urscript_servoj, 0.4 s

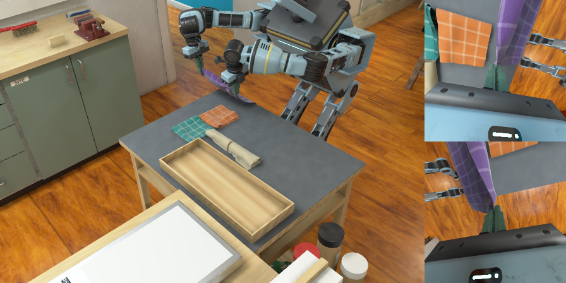R joints 135 35 -81 80 106 -101 -41, 575 -191 986, -6 18 -98, 100 0 -6, 2. L joints 135 13 -87 68 -70 97 -32, 567 32 962, -14 -14 -98, -99 1 14, 3. Torso joints 308. Base. Camera 1586 1162 1890, -48 -62 -62, -76 65 -6
servoj([2.3475, 0.6159, -1.4205, 1.3977, 1.8533, -1.7625, -0.7157]) # right
rq_move(250) # right
servoj([2.3602, 0.2192, -1.5166, 1.1856, -1.2250, 1.6982, -0.5540]) # left
rq_move(249) # left
set_torso([0.308])
set_base([0.000, 0.000, 0.0000])

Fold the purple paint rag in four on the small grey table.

servoj([2.3185, 0.5977, -1.4368, 1.3768, 1.7559, -1.6938, -0.7556]) # right
rq_move(245) # right
servoj([2.3426, 0.2083, -1.5470, 1.1718, -1.3115, 1.6291, -0.5865]) # left
rq_move(244) # left
set_base([0.000, 0.000, 0.0001])
